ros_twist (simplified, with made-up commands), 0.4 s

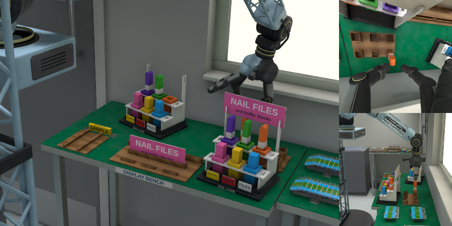R 715 -355 944, -2 21 -98, -8 97 21, 28, tips 0 -27 176, 30 123 158, 0 24 178, -30 125 157. Camera -756 -957 1605, 78 48 -41, 53 -85 2

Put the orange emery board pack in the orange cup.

twist: {linear: {x: -0.001, y: -0.001, z: -0.016}, angular: {x: -0.02, y: 0.00, z: 0.00}}
gripper: {position: 0.028}
thumb: {thumb_x: 0.000, thumb_y: 0.000, thumb_z: 0.000}
index: {index_x: 0.000, index_y: 0.000, index_z: 0.000}
middle: {middle_x: 0.000, middle_y: 0.000, middle_z: 0.000}
ring: {ring_x: 0.000, ring_y: 0.000, ring_z: 0.000}
